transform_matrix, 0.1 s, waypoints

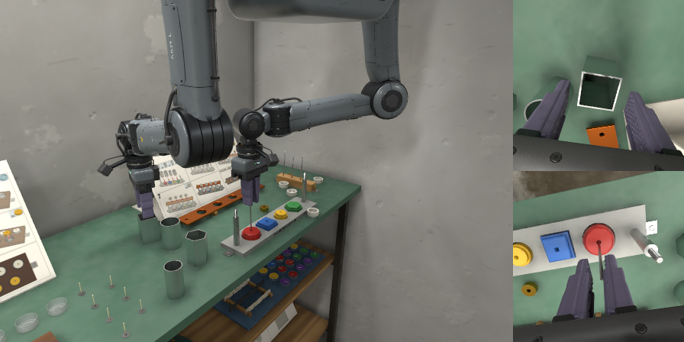R 177 0 126, -3 0 -100, -16 99 0, 16. L 367 220 102, 0 0 -100, 98 -21 0, 62. Base. Camera -459 534 521, 71 -61 -35, -66 -75 0
right matrix: -0.986 -0.163 -0.026 0.177 -0.163 0.987 -0.002 0.000 0.026 0.003 -1.000 0.126; gripper: 0.016
left matrix: 0.210 0.978 0.000 0.367 0.978 -0.210 0.004 0.220 0.004 -0.001 -1.000 0.102; gripper: 0.062
base: 0.000 0.000 0.000

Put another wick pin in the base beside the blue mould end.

right matrix: -0.986 -0.163 -0.025 0.177 -0.163 0.987 -0.002 0.000 0.025 0.002 -1.000 0.141
left matrix: 0.195 0.981 -0.002 0.366 0.981 -0.195 0.001 0.219 0.000 -0.002 -1.000 0.101
